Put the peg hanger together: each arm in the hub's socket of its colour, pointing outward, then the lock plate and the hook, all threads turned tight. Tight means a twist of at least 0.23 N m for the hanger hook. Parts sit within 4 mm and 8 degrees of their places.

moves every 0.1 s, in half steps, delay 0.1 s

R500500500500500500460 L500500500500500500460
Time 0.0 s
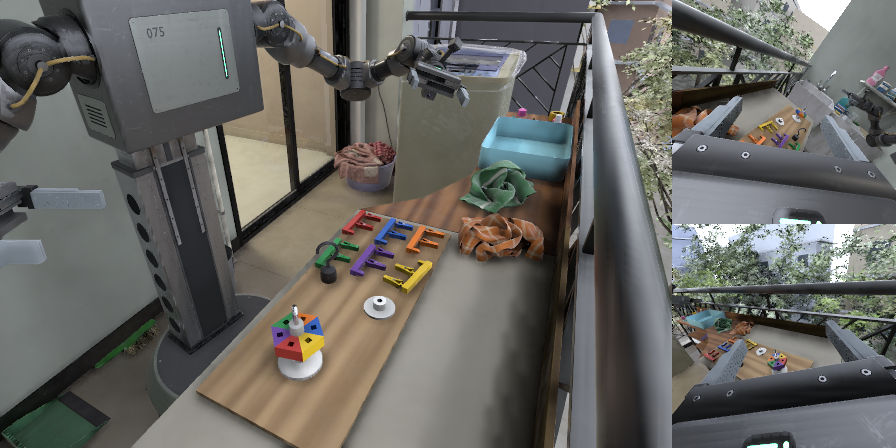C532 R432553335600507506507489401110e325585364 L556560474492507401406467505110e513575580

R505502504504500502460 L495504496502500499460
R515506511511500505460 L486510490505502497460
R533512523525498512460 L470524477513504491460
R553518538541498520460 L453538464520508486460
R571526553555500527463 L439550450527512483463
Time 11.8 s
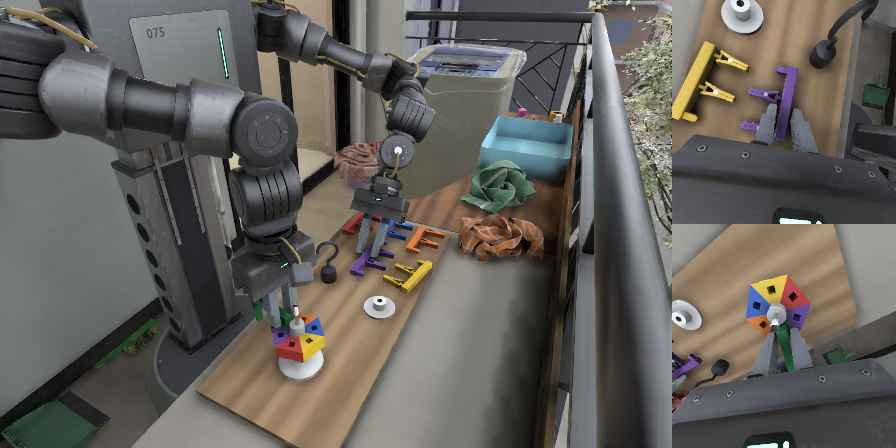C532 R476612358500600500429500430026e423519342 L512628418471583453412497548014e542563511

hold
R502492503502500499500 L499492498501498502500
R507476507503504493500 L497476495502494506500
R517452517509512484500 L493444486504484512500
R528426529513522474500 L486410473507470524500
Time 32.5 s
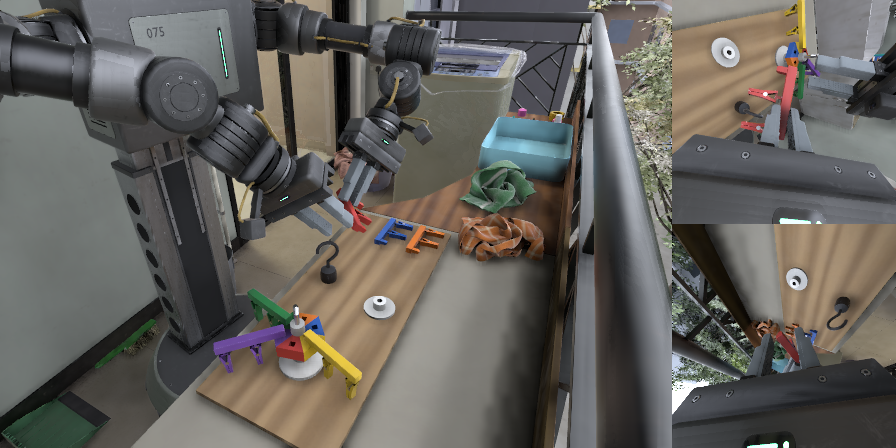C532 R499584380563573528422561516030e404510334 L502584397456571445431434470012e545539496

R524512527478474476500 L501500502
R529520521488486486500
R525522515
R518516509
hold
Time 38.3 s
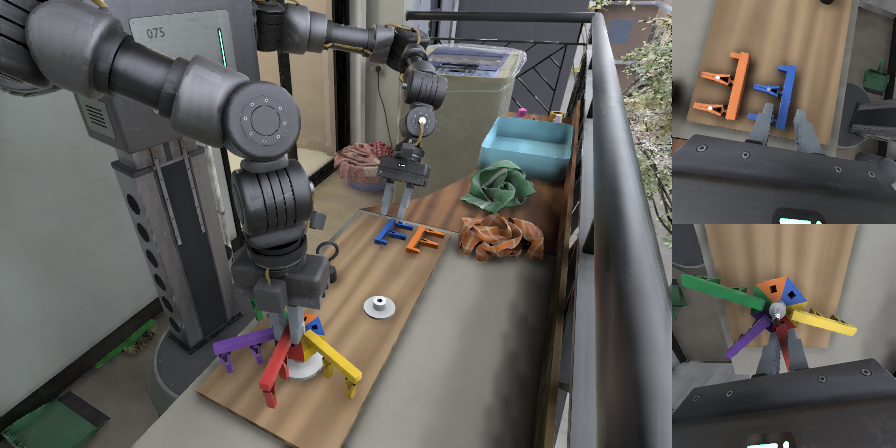C532 R480607344500600500597500475012e426507346 L528622447472584454412497548030e546546538

L495510496
R500504500 L494512495
R500508500 L494512495
R500512500 L495512496
R500512500 L497510495
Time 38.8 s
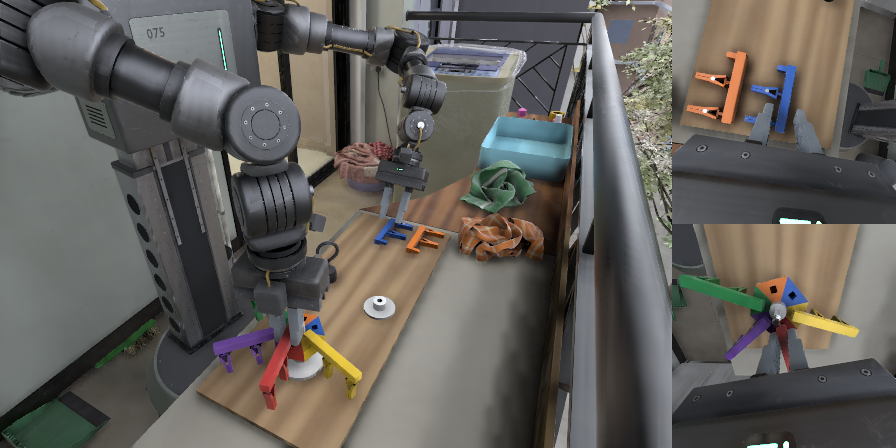C532 R480608344500600500597500475012e426508346 L527625446472584454412497548030e546548537

R500512500 L497510495
R500512500 L497510495
R498514501 L497510495
R498514501e499516496 L497508495
R500510500e495516493 L498506497
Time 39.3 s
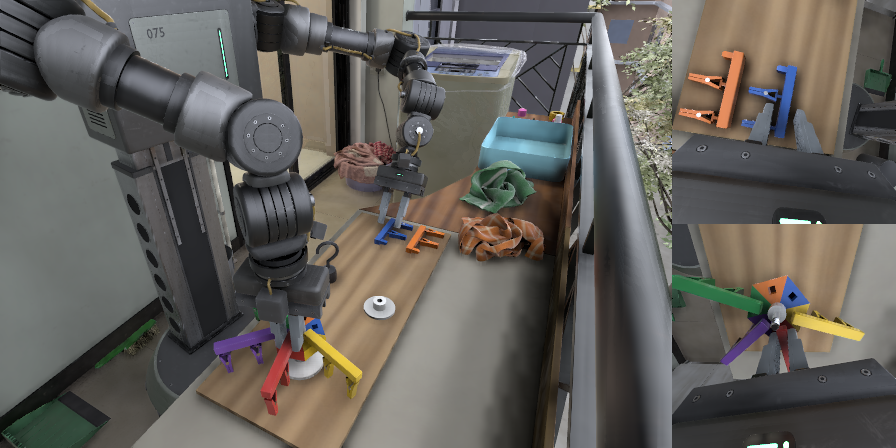C532 R480611344500600500597500475012e427510346 L527627445472584454412497548030e546549536

R500504500e498508497
hold
hold
hold
R500500500500500500518 L500498500500500500470
hold
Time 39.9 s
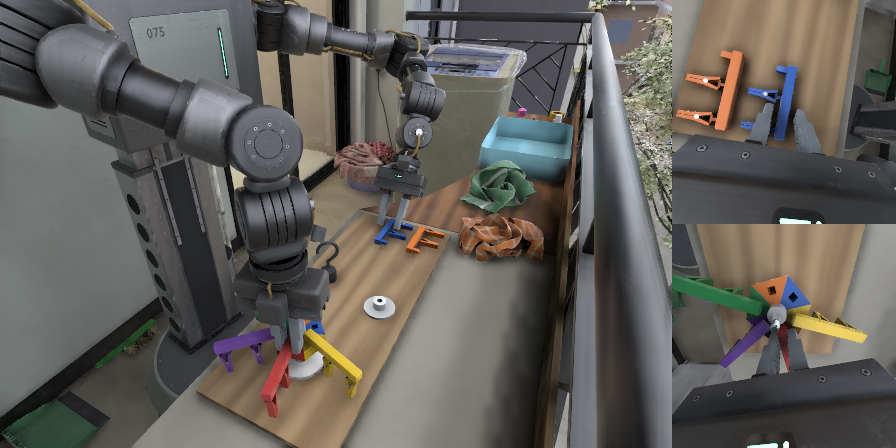C532 R480612344500600500597500475012e426512345 L526628445472584454412497548030e546550535

hold
hold
hold
hold
R500492500500502500500 L498492497500498500500
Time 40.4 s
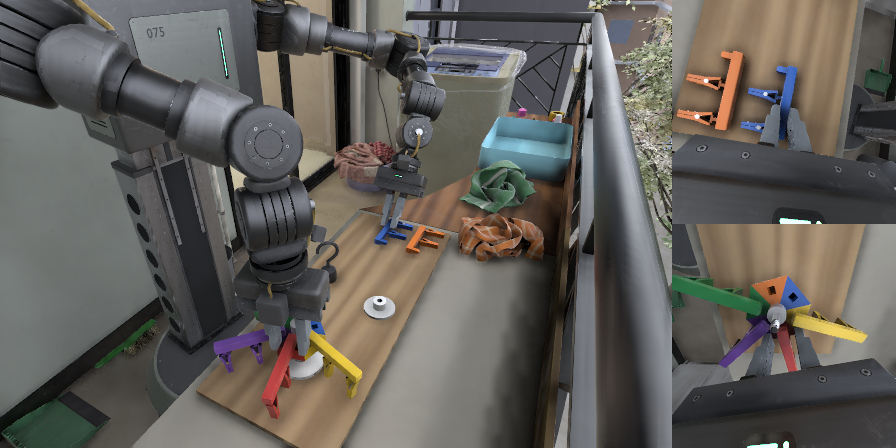C532 R480612344500600500597500475030e426512345 L526628445472584454412497548012e546550535

R501476502501506497500 L494474492501494502500
R504450509503518493500 L487446477504488509500e509470484
R508424519505538489500 L476418455505478518500
R514410531511560485500 L465402432507468527500
R520414540516578481500 L456408416510460535500
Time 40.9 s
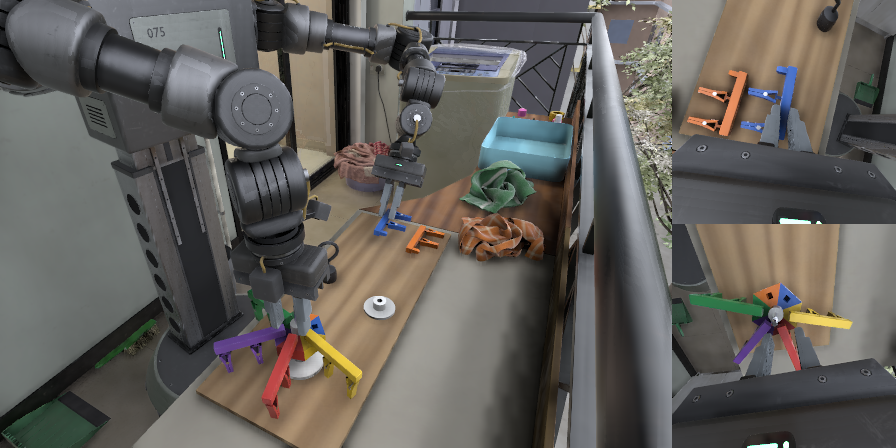C532 R482602347505600502591496459030e423507344 L524616439470583453408489538012e547545533

R524432545522588480500 L452418407510456539500
R526454548528594481500 L450428403512454542500
R524474549534594482500 L450432403514454541500
R524486549537594484500 L450434403515454543500
R524490549541590486500 L451436405514456541500
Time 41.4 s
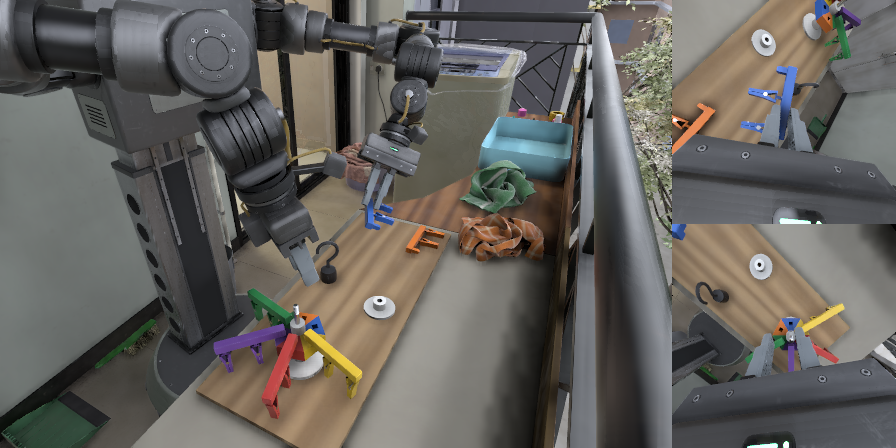C532 R487589358526596511539500408030e412507338 L512598417462577449410456501012e548542515

R524490549545590488500e473540482 L453438408514458541500
R526488548548588489500e475536485 L461448422514466534500
R526488548552586491500e475542485 L470460443511474526500
R525488551556582493500 L481476465507484517500
R524488549561580494500 L491488484
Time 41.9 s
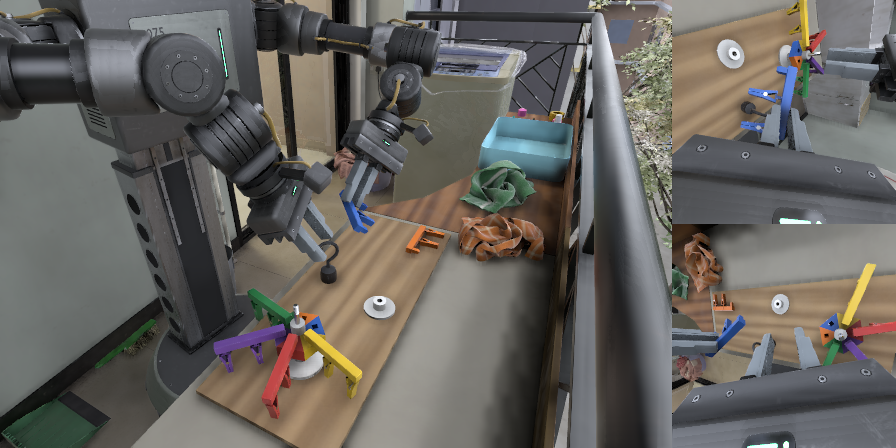C532 R494586370548585521465541416030e404519333 L502585398456571445431434470012e544540496

R525486551564578494500
R523486547567576498500
R523490547565566499500
R524496542558556499500
R528506534543540499500
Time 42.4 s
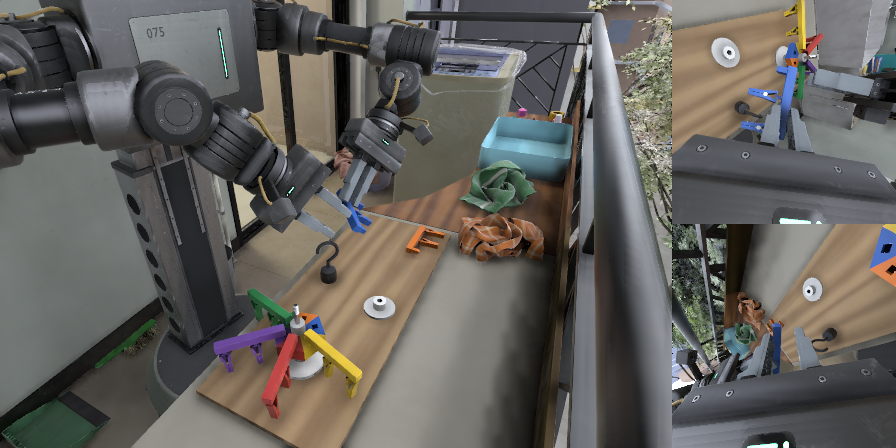C532 R499584381564571528434570473030e401529331 L502585397456571445432434470012e544540495

R531516527527524501500e521530510
R530522518513510501500e523516508
R522520511e520512508
R513514505
hold
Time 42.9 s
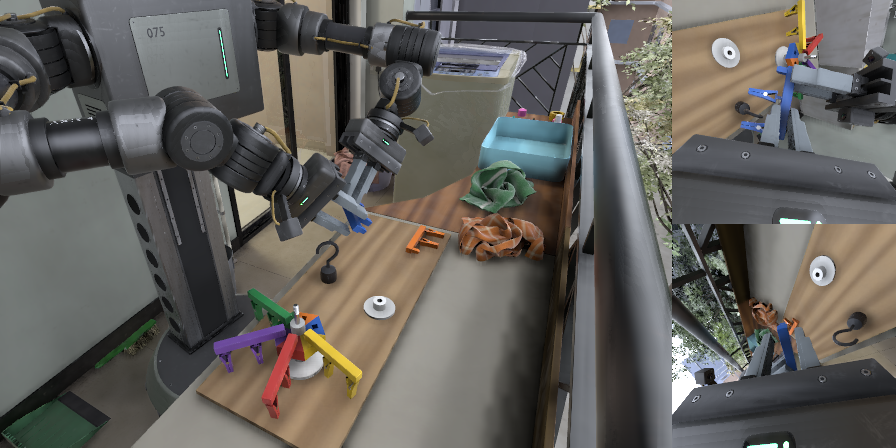C532 R506587386568567530431572495030e404536333 L502585397456571445432434470012e544540495

hold
hold
R498500501500500500470
hold
hold
hold
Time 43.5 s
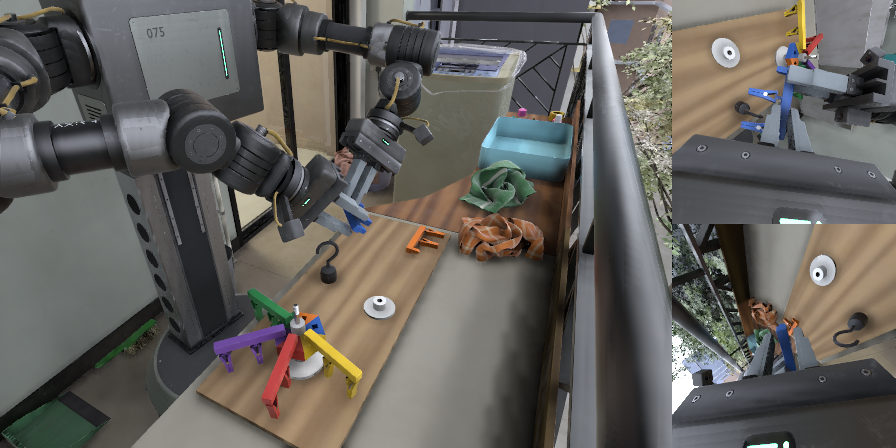C532 R506588386568567530431573495020e405537333 L502585397456571445431434470012e544540496

hold
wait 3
L500500500500500500518
hold
hold
hold
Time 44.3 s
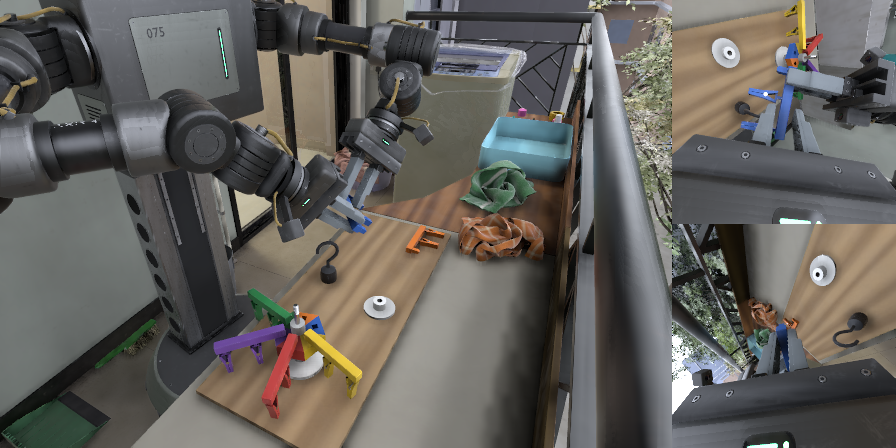C532 R506588386568567530431573495012e405537333 L502585397456571445431434470030e544540496

L502496503
L507488510
L514478517
R500500500501502502500 L521470527
R498500494505506507500 L528476534498504497500
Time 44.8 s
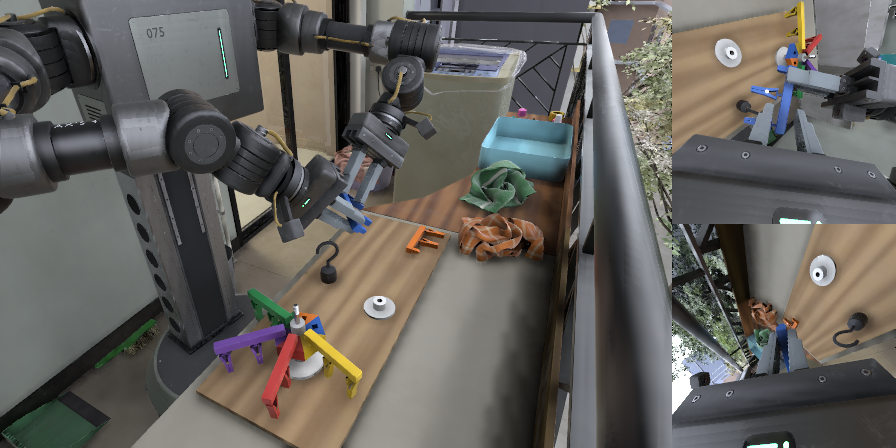C532 R506588386568567530431573495012e405537333 L504582399456571445431434470030e545539497

R494504485509514516500 L535494539495510489500
R489508474515526529500 L544518545492518481500
R482512464518538541500 L555540554488528472500
R479512456521548548500 L563556563484534467500
R477514453520554554500 L568562567485536464500e507502563
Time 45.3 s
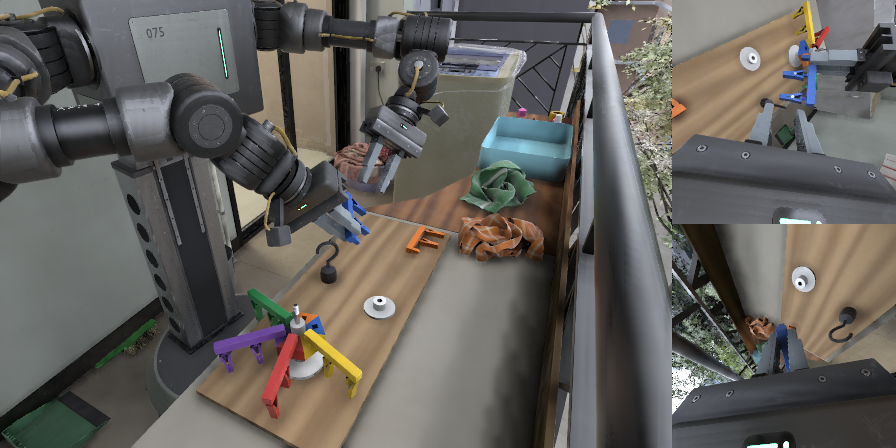C532 R503590379557579525418552522012e409532334 L516586412459574446417445488030e548537510

R476514448518560553500 L569566569485538464500e507500559
R475512449514564551500 L571564568487540463500
R474514448510566549500e546462524 L571566568487540463500
R474514448507568549500e549446529 L571566568487540463500
R475520449503568547500e555436537 L567576565488540465500
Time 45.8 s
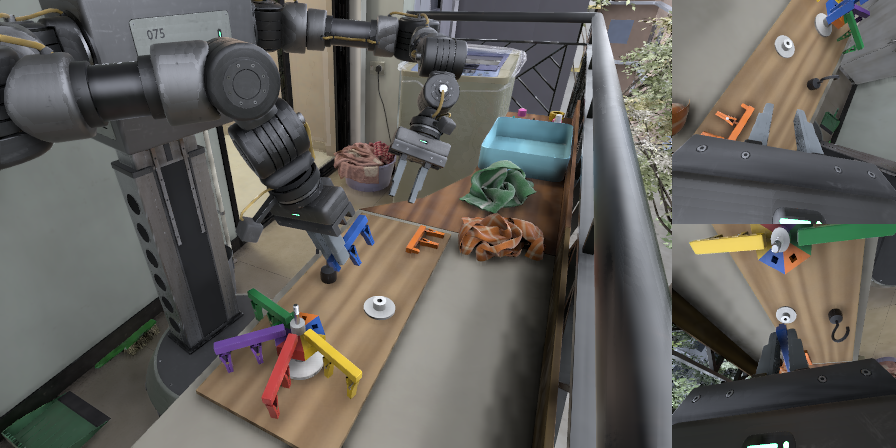C532 R497593368532594514425516564012e417525338 L531600426464579450407470518030e549538522

R475528449497570546500e560438544 L564584560488540465500
R475542454493564539500e557464543 L551590550489536471500
R480554458493556532500e552490540 L538580534491528477500
R486554469493540522500e542504532 L523560518496518483500
R491542480495524513500e526506521 L510532508
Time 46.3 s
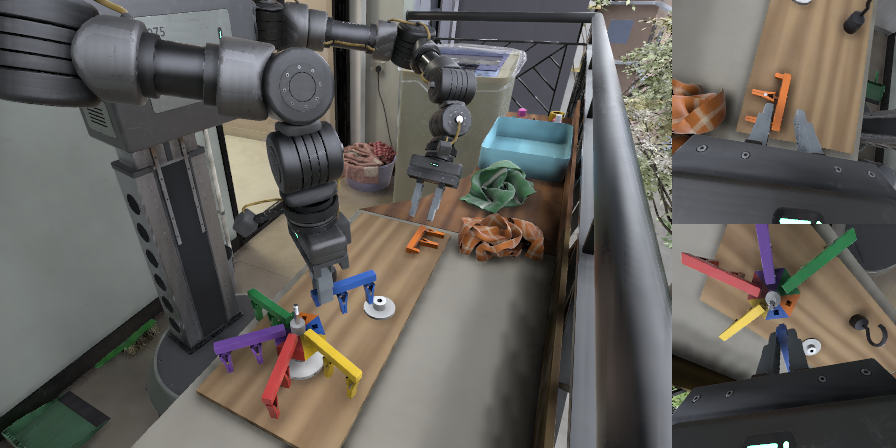C532 R492604356502600501468499595012e432515349 L544621439470582452412496548030e548543529

R494524492496510505500e516502513 L503510501
R496510498498504501500e505502504 L498502501500500500500
hold
L500500500
hold
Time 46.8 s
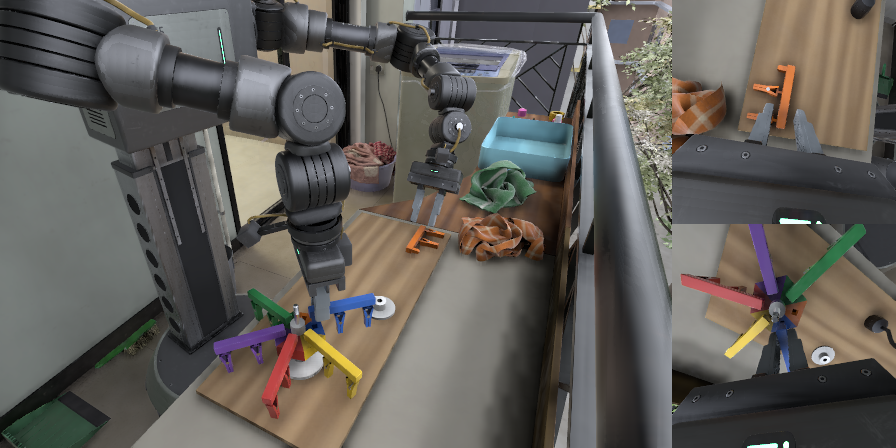C532 R491607355500600500473500596012e434515350 L545623439470583452413497549030e548544528

hold
L496502498
R500502500 L495506496500498500500
R500504500 L494510495
R500508500 L495510493
R500510500 L495510493
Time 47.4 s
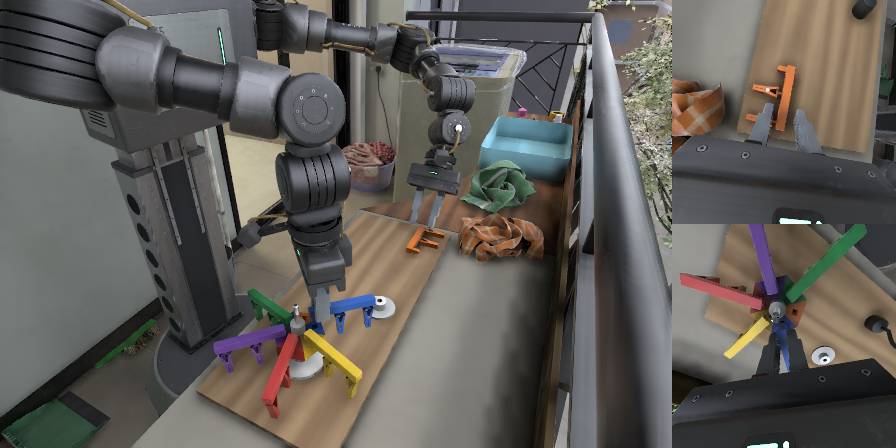C532 R491607355500600500473500596012e434516350 L544624438471583452412497548030e548545528

R500512500 L495510493
R500512500 L495512493
R500512500 L497512495
R500512500 L497510495
R500512500 L498508497
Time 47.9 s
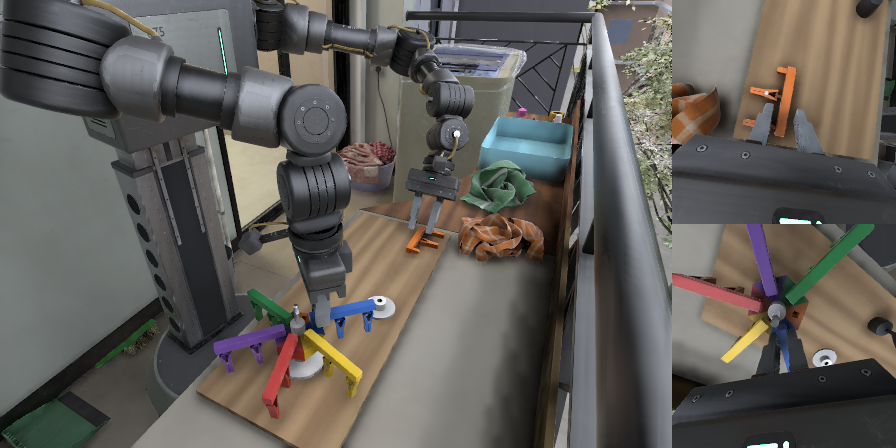C532 R491610355500600500473500596012e435518350 L543627437471583452412497548030e547546526

R500512500 L497506495
hold
R500504500
hold
hold
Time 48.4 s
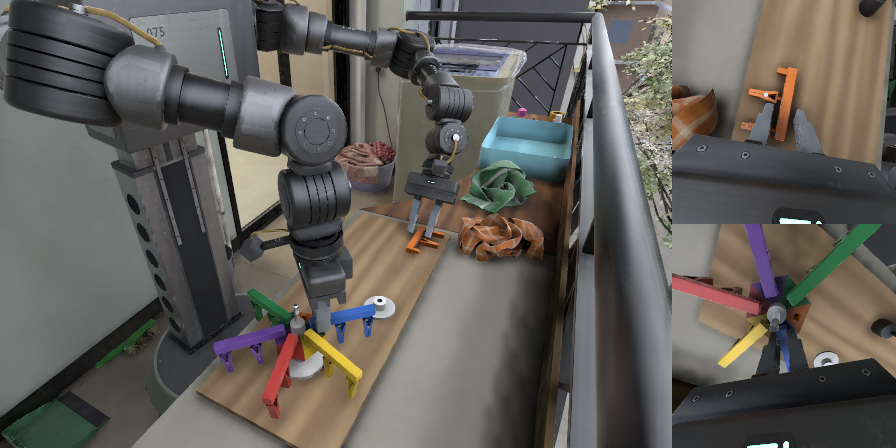C532 R491612355500600500473500596012e435519351 L543628436471583452412497548030e547547525

hold
R500498500500500500518 L500500500500498500470
hold
L498500501500500500500
R498500501
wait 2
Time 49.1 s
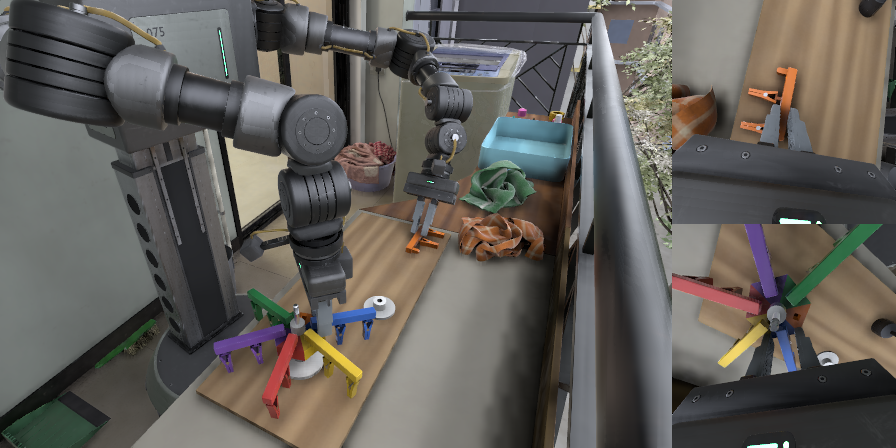C532 R491612355500600500473500596030e435519351 L542628436471583452412497547012e547547525

R501492502502498499500 L499492498500498500500
R502476506504490495500 L494476495501496502500
R506452515505476487500 L483452483503490508500
R508428529506460477500 L466422468504482517500
R512418538506444467500 L447406449507472524500
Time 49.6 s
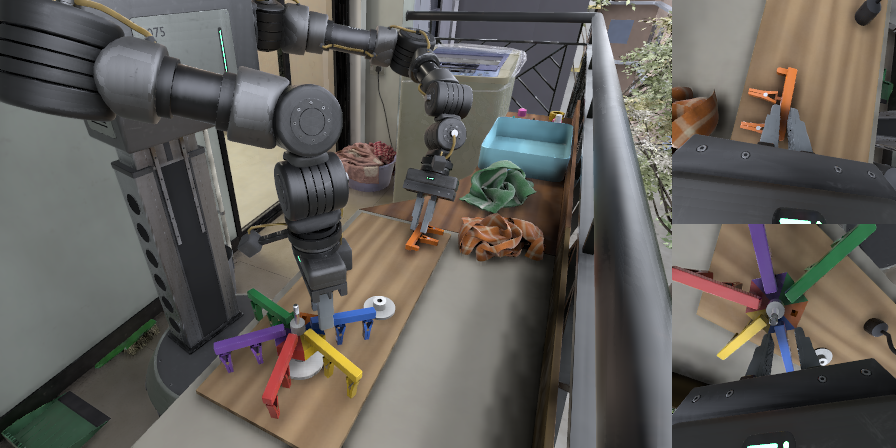C532 R492608356503600502467500594030e432517349 L541624435471583452411495545012e548545526

R513426547506434459500e431462460 L432406437510464532500
R515444550503428454500e428478460 L424418429513458537500
R518460551499428452500e433494463 L423430424514456541500
R518468551495430450500 L422434423514456541500
R518470551488432448500 L423438424516458540500
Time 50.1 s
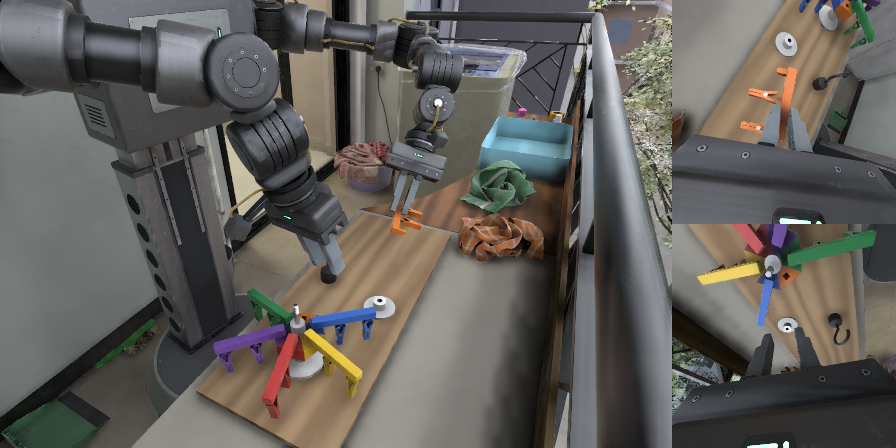C532 R495592368535593515422520560030e414510338 L524602418464578449407465512012e548542514

R516468552484436445500 L422436425516460540500
R514468551480438443500 L423438427516460540500
R514472549480444446500 L430444434516464537500
R518480544479454452500 L442456445513470530500
R522494536482468464500e490530492 L461468461510480522500
